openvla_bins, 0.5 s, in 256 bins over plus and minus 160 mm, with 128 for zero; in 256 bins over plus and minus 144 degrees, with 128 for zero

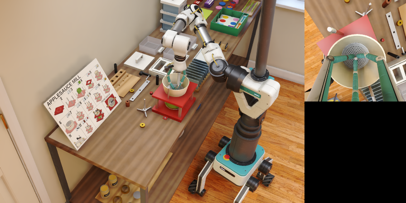R 129 -75 1824, -6 72 69, -7 -69 72, 8, tips 0 -8 199, 9 6 199, -10 7 199. Base. Camera 2119, 0 -73 -69

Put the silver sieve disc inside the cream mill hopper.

128 129 129 128 128 128 20 128 121 129 137 133 131 119 133 130 128 128 128
